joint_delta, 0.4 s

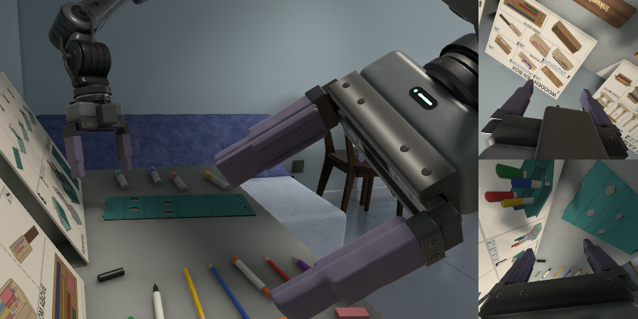R joints 23 39 -66 90 -51 -27 -2, 317 -129 111, -4 34 -94, -92 -38 -10, 94. L joints -37 34 32 95 -49 8 -129, 350 483 259, 75 -35 -56, 11 91 -41, 94. Torso joints 661. Base. Camera 483 683 362, -48 -84 -26, -88 48 6

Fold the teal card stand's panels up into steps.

R464487570483404453724500 B500500500
